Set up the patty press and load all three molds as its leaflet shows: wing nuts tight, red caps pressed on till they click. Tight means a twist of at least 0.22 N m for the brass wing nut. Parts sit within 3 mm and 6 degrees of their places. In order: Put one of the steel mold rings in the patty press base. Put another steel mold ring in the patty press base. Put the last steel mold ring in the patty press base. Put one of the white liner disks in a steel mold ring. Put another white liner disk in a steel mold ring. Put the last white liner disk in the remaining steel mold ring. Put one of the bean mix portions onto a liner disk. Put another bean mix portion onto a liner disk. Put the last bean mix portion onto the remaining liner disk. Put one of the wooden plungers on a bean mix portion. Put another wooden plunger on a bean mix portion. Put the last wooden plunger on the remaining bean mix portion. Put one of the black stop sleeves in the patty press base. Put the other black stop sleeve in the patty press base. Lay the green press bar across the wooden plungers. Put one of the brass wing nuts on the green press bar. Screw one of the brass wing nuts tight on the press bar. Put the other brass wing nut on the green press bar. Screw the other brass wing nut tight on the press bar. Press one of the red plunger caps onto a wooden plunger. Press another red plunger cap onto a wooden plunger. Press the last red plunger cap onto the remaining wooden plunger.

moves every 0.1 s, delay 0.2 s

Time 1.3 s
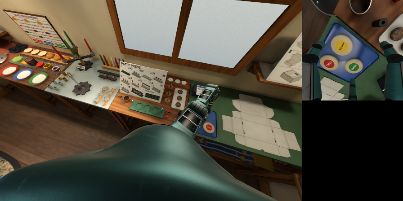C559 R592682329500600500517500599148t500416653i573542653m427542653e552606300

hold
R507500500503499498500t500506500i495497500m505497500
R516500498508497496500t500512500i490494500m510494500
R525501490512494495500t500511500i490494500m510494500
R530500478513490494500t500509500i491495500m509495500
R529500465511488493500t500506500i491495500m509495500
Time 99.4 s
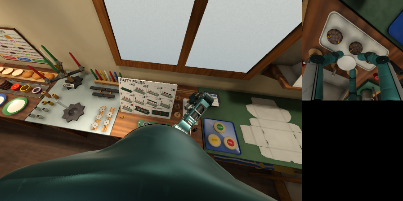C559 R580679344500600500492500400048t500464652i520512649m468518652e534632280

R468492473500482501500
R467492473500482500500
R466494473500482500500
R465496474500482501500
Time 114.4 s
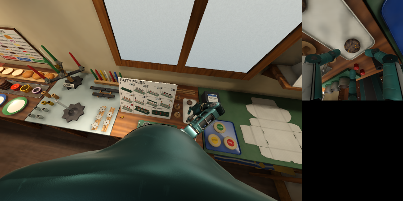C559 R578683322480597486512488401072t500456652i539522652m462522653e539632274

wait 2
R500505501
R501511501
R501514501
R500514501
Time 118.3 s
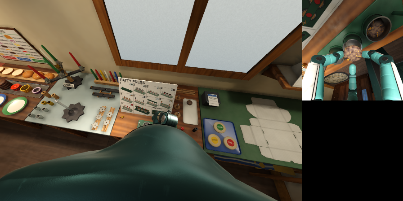C559 R509675302482597484522488403043t500466652i530517652m482510649e500644239

hold
hold
R500505501
R500510501
R500510500
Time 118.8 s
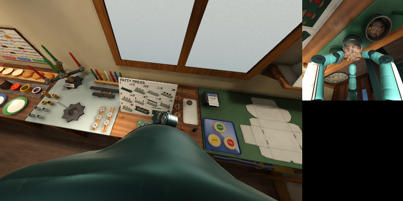C559 R509675302482597484522488403043t500466652i530517652m482510649e500644239

R500508500
hold
hold
hold
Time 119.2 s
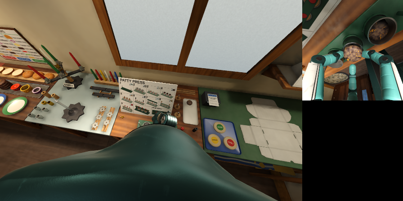C559 R509679302482597484522488403043t500466652i530517652m482510649e499644238

Rt500505499i495496499
Rt500499500i499500500
Ri501500500m499501500
Rt500499500i502501500m498501500
Rt500499500i503501500m497502500
Rt500498499i503502500m497502500
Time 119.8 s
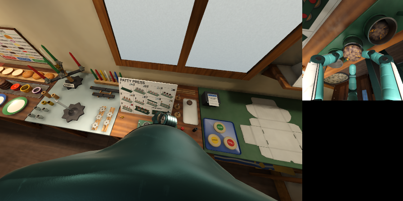C559 R509679302482597484522488403045t500463653i530517652m482510649e499644237

Rt500492499i509505500m487508502
Rt500491499i512507500m484509503
Rt500495500m486508503
Ri502501501m492505502
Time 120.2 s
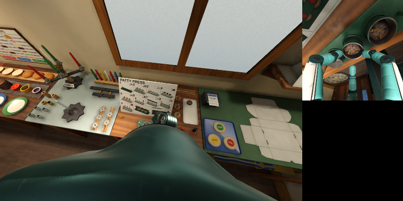C559 R509679302482597484522488403059t500458652i535520652m474515650e499644237

Ri498499501
Ri497498500m498501500
hold
hold
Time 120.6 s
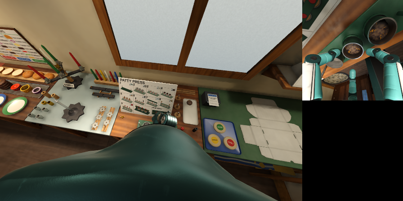C559 R509679302482597484522488403073t500455652i541524653m463521652e499644237

R507490503500501500500
R516479507500503499500
R529476512501506498500
R539478517501508497500
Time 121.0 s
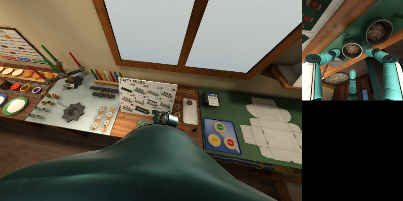C559 R513674303482597485520488403073t500455652i539522652m462522652e501645242

R544482519501509497500
R546486521501509496500
R546496522501509496500
R546505523501510496500
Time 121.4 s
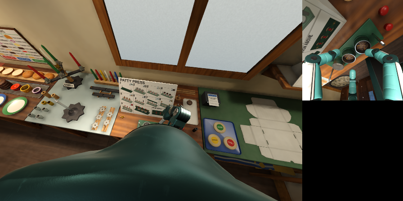C559 R529667310484598488508490401073t500455652i539522652m462522652e507645252

R545508526501510496500
R544509528502510496500
R542511530502510495500
R541512531502510495500
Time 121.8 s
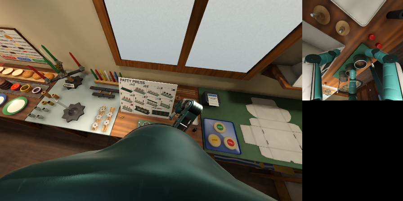C559 R552669323488599492490491401073t500455652i539522652m462522652e519641266

R540512533502510495500
R538512535502510495500
R536514536503510496500
R534517537503510496500
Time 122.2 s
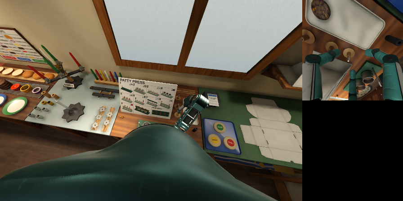C559 R567673335492600495477493403073t500455652i539522652m462522652e526638273

R533518536502509495500
R531517536502508495500
R524514530502507496500
R517511522502506497500
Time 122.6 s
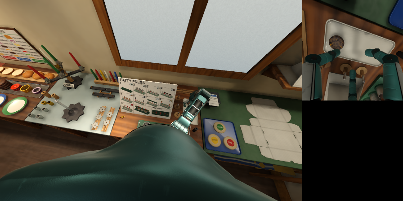C559 R585681353497600498461497408073t500455652i539522652m462522652e537627287

R509506512
hold
hold
hold
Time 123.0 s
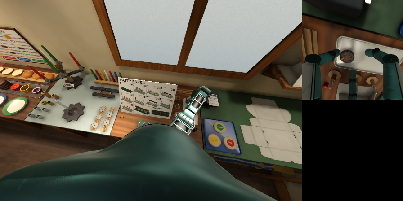C559 R590684359500600499456499410073t500455652i539522652m462522652e540622292

hold
hold
R499503501500502500500
R499506500500504500500
R500508500500504500500
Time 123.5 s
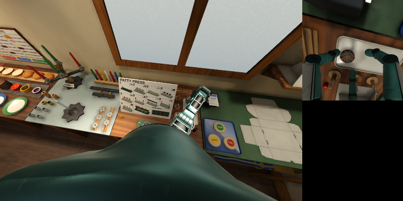C559 R590684359500600500457500410073t500455652i539522652m462522652e540622292

R500509500500504500500
R500510500
R500511500
R499510500
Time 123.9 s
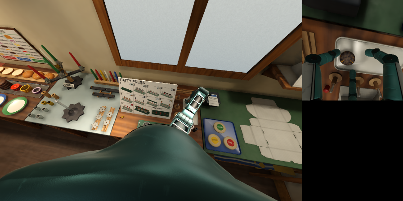C559 R589688359500600500451499413073t500455652i539522652m462522652e540622293

R499508500
R500505500
hold
hold
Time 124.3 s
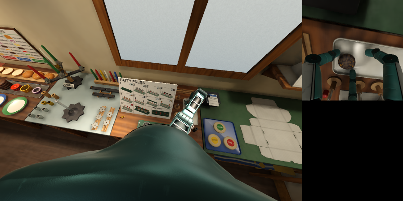C559 R589692359500600500451499413073t500455652i539522652m462522652e540621293

Rt500502500i498499500m502499500
Rt500508500i493496500m507496500
Rt500512500i490494500m510494500
Rt500502500i499499500m501499500
Rt500504499i494497499m506497499
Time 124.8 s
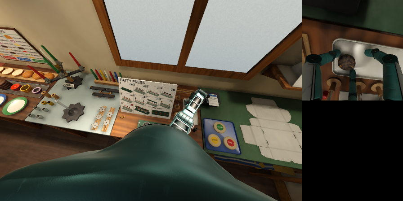C559 R589692359500600500451500413068t500458652i537521652m464521652e540621293

Rt500506498i492495497m509495497
R499498499t500510498i488493497m512493497
R495490493500497500500
R488480485500493500500t500509498i495497499m511494497
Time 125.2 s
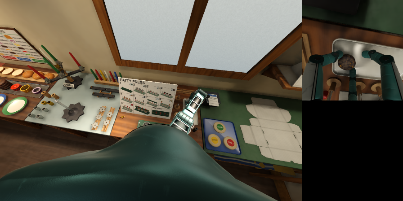C559 R589692359500600500451500413054t500464652i529517651m470518652e540621293

R480476475500488500500
R474476467500483500500
R471476464500481500500
R469477465499481501500
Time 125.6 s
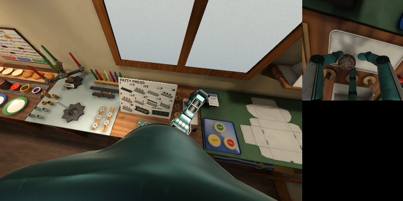C559 R583684351501600500463500407046t500465652i520512649m470517652e532632282

R468482467499481501500
R468486468499481501500
R467492470499481501500
R466497472499481501500
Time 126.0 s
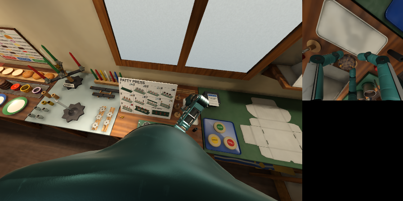C559 R571675337501600501488501401046t500465652i520512649m470517652e526638273

R465499474499481501500
R464500476499481501500
R462501479499482501500
R460502482499482501500
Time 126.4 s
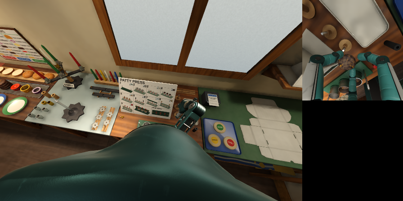C559 R554673323501600501520500402046t500465652i520512649m470517652e515643260

R460502485499481501500
R459501487500481501500
R457501489500481501500
R456502490499481501500
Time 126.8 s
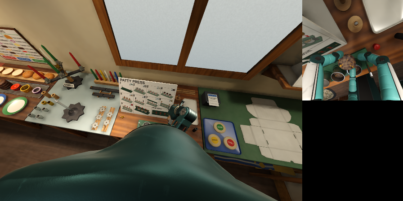C559 R539673316501600500544500410046t500465652i520512649m470517652e509644254

R456503493499482501500
R455503494500482501500
R455503495500482501500
R456502496500482501500
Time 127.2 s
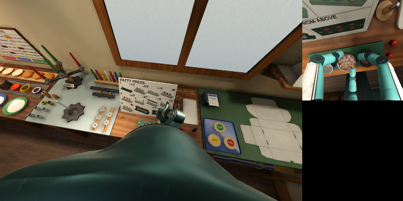C559 R519674312501600500567499426046t500465652i520512649m470517652e503645247

R464502498500485501500
R474502499500490501500
R486501500500495501500
R495500500
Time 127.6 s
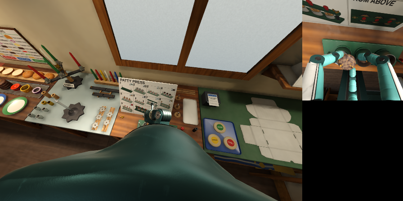C559 R501675310501600500584499446046t500465652i520512649m470517652e502645242

hold
hold
hold
hold
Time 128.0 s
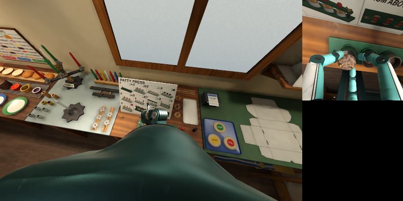C559 R497676310501600500587499450046t500465652i520512649m470517652e502645242

hold
R500505499
R499510498
R499510498
R500508499
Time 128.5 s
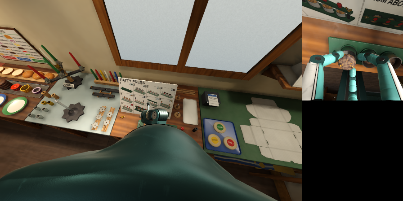C559 R497677310500600500587500450046t500465652i520512649m470517652e502645241

R500504500
hold
hold
hold
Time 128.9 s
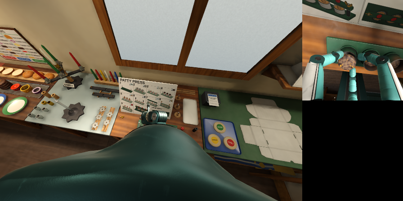C559 R497680309500600500587500450046t500465652i520512649m470517652e502645239

R500500500t500507498m508495498
Rt500502499m503498499
Rt500499500m499500500
Rt500499500i501501500m499501500
Rt500499500i502501500m498501500
Rt500498500i503502500m498501500
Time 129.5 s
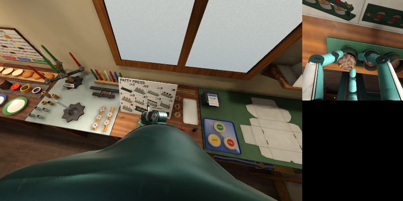C559 R497680309500600500587500450048t500463652i520512649m469518652e502645239

Rt500494500i508505501m495503500
Rt500493500i514508502m494504500
Rt500496500i513508502
Rt500498500i510506502
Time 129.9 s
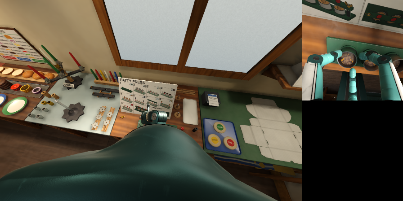C559 R497680309500600500587500450057t500459652i526515650m465520652e502645239

hold
hold
hold
R510493500500503500500t500502500i498499500m502499500
R522487499500507500500t500508500i493496500m507496500
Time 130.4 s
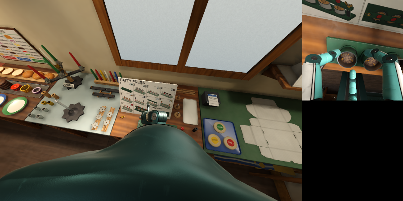C559 R497680309500600500587500450072t500456652i538522652m462522652e502645239

R536488499500512500500t500512500i490494500m510494500
R547493500500516500500t500511500i490494500m510494500
R552495501500518500500t500511500i490494500m510494500
R553496502500518499500t500510500i491495500m509495500
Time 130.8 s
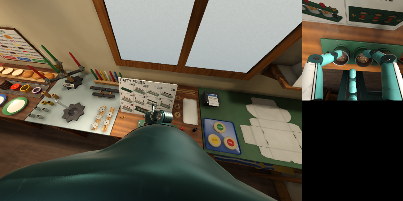C559 R506676309500600500581500441059t500463652i532519652m467519652e501645241

R554496505499518499500t500503499i496498499m504498499
R553496508499517499500t500501500i499500500m501500500
R551496514500517499500i499500500m500500501
R549497520500516499500t500504500i495497499m504497499
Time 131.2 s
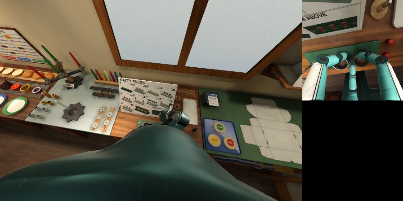C559 R529674310499600500562501421035t500475652i522513652m477513652e505645249

R544498528499514499500t500501500i499499500m501499500
R538499536500513499500t500501500i499499500m502499499
R530501542500510499500t500504499i496497499m505497499
R523502547500507499500t500501500i499500500m501500500
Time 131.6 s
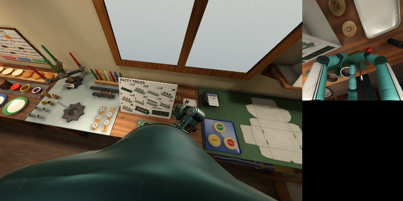C559 R551673319499600500541500409031t500476652i520511652m479512652e516643261

R515502551501504499500t500503499i496498499m504498499
R510503553501502499500t500499501i502501501m498501501
R505503554
R501503554
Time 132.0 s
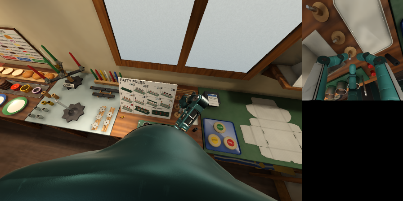C559 R562674341499600499530499405025t500478651i517510651m482510651e529635279

R499503553
R498503550501499499500
R498502542501498500500
R498502531
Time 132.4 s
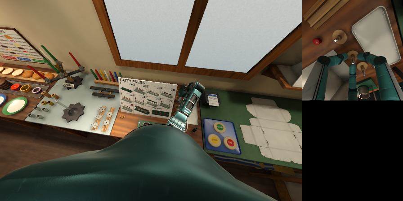C559 R563675362500600499530499404029t500477652i519511652m480511652e533627291

R498501517
hold
hold
R499500500
